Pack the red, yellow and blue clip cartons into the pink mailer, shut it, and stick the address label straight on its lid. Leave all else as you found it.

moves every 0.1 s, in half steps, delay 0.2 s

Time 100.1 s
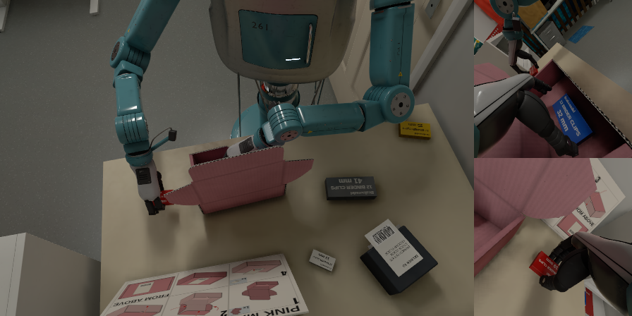C563 R431710332500600500508500400035t515521624i520570625m504571625e408677424 L488708352500600500597500523096t515519619i521389622m504387621e580678374

R494454526 L574454524500484500500
R498476513 L585468527500482500500
L580474525502484499500
L562482519502488499500
L542488513502490499500
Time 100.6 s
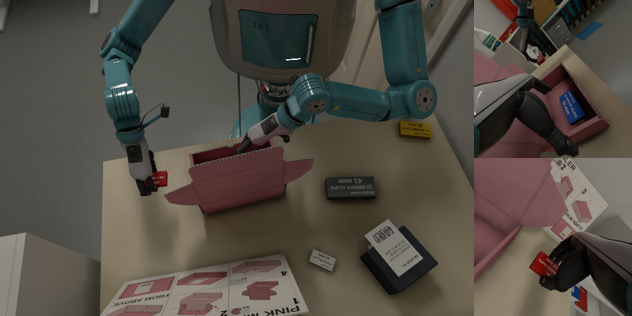C563 R430700338500600500508500400035t515521624i520570625m504571625e404673427 L506696358499600500594501535096t515519619i521389622m504387621e595676375

R500500500 L522496506
hold
L500500500
hold
hold
B499497502
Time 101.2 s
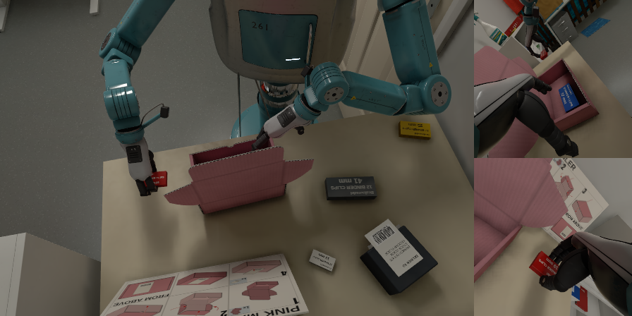C563 R429700338500600500508500400035t515521624i520570625m504571625e404673427 L512694359500600501592500539096t515519619i521389622m504387621e600675377

B498489508
B496477517
B493464526
B491454533
R497500502 B490447538
